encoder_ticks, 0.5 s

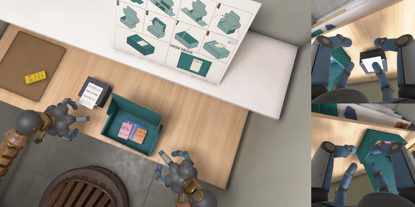R joints 64 3 -27 104 37 -108 -87, 531 -394 141, 27 49 -83, 40 73 56, 55, tips 0 -37 179, 38 0 178, 0 38 178, -37 0 179. L joints -25 -1 4 112 1 -95 -46, 555 57 123, 24 -10 -97, -36 91 -19, 81, tips 0 51 179, 50 0 179, 0 -50 179, -50 0 179. Torso joints 565. Base. Camera 534 -343 1134, 21 8 -97, 35 -94 0
2778,2086,1736,3228,2471,821,1062,55,0,-37,179,38,0,178,0,38,178,-37,0,179,1761,2031,2098,3317,2057,970,1521,81,0,51,179,50,0,179,0,-50,179,-50,0,179,565,0,0,2048

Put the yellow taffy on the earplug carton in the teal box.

2778,2086,1736,3229,2470,821,1062,56,0,-37,179,38,0,178,0,38,178,-38,0,179,1859,2092,2179,3252,2081,907,1236,81,0,51,179,50,0,179,0,-51,178,-50,0,179,565,0,0,2048
